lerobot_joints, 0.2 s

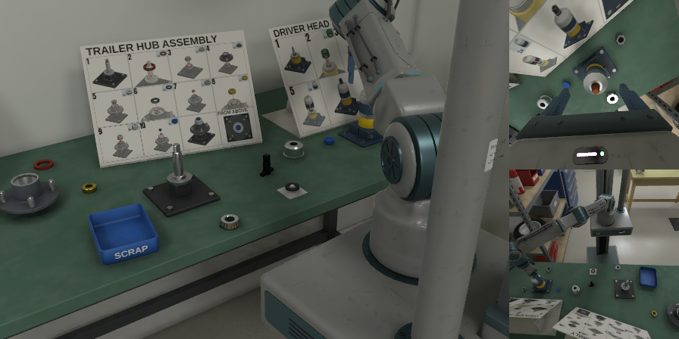R joints 26 69 -52 42 49 83 158, 580 -474 164, 1 0 -100, -60 -80 -1, 95. Torso joints 544. Camera -346 613 648, 70 -53 -47, -61 -79 -2
{"j1.pos": 26.4, "j2.pos": 69.4, "j3.pos": -52.2, "j4.pos": 42.2, "j5.pos": 48.6, "j6.pos": 82.6, "j7.pos": 157.8, "grip.pos": 86, "t1.pos": 543.9}

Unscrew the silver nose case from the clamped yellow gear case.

{"j1.pos": 26.0, "j2.pos": 71.6, "j3.pos": -51.8, "j4.pos": 44.4, "j5.pos": 49.8, "j6.pos": 79.1, "j7.pos": 162.6, "grip.pos": 69, "t1.pos": 543.9}
